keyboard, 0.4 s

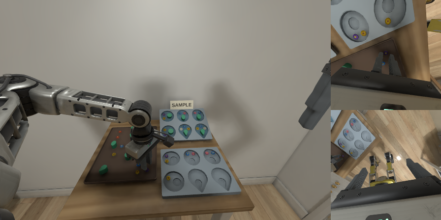R 258 97 120, 0 100 0, 90 0 -44, 110. L -68 384 294, 0 100 0, -54 0 -84, 17. Base. Camera 430, 0 49 87, 100 0 0

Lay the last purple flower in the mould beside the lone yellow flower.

L> a2 f1 w1
